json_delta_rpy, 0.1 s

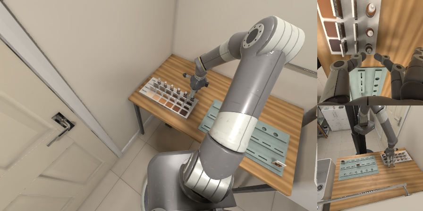R 599 -150 114, 7 -6 -100, 77 -63 9, 21, tips 0 -23 176, 30 120 161, 0 21 178, -30 119 161. Base. Camera 10 150 894, 55 -5 -84, -9 -100 0

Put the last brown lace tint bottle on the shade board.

{"arm": {"position": {"x": -3.0, "y": 2.1, "z": 18.9}, "thumb": {"thumb_x": 0.0, "thumb_y": -1.0, "thumb_z": 0.1}, "index": {"index_x": 0.0, "index_y": 0.8, "index_z": -0.9}}}
